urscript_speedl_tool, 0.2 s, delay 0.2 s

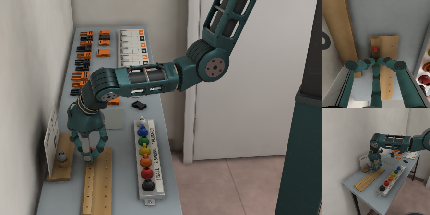R -192 705 937, 0 100 0, 89 0 -47, 9, tips 0 -13 152, 11 6 152, -11 6 152. Base. Camera 738, 0 51 86, 100 0 0

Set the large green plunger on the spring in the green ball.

speedl(in_tool([0.002, -0.001, -0.024, 0.00, 0.00, 0.00]), a=5)
rq_move(255)
set_thumb([0.000, 0.005, -0.002])
set_index([-0.008, -0.006, -0.005])
set_middle([0.007, -0.002, -0.003])
set_base([0.000, 0.000, 0.00])
